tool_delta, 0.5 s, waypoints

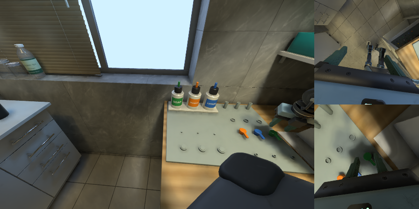R 556 378 344, 17 95 26, 84 0 -54, 42. L -321 103 -26, 0 100 0, 84 0 54, 110. Base. Head -33 36. Camera 454, 0 59 80, 100 0 0

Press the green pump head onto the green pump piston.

R488501532 L500500500 B500500500
